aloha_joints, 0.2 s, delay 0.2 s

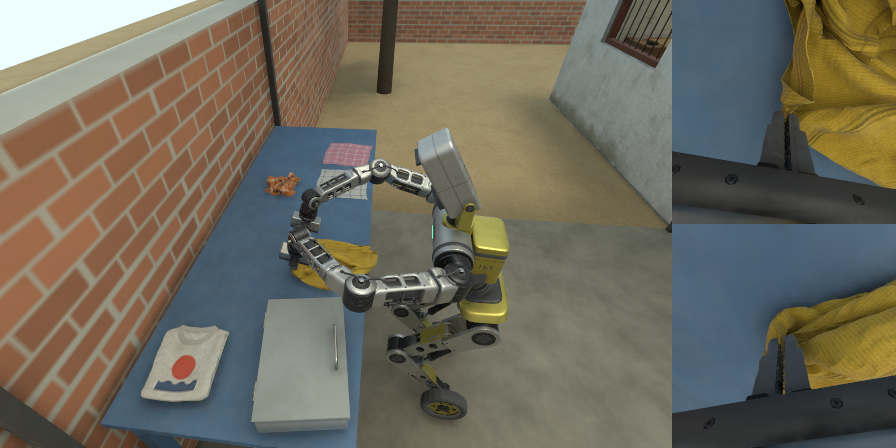R joints 108 4 -119 53 -64 67 128, 608 -26 56, 24 9 -97, -97 -9 -24, 4. L joints 98 29 -96 72 97 -71 -44, 595 121 60, 25 -22 -94, -97 -9 -24, 2. Torso joints 240. Base. Camera 241 948 1013, 17 -74 -65, -98 -21 -1
[1.717, 0.499, -1.675, 1.250, 1.691, -1.238, -0.763, 0.02, 1.880, 0.064, -2.072, 0.923, -1.125, 1.164, 2.228, 0.04, 0.240, 0.000, 0.000, 0.000]

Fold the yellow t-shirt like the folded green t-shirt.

[1.717, 0.499, -1.675, 1.250, 1.692, -1.239, -0.763, 0.03, 1.880, 0.064, -2.071, 0.922, -1.124, 1.165, 2.228, 0.00, 0.240, 0.095, 0.000, -0.014]
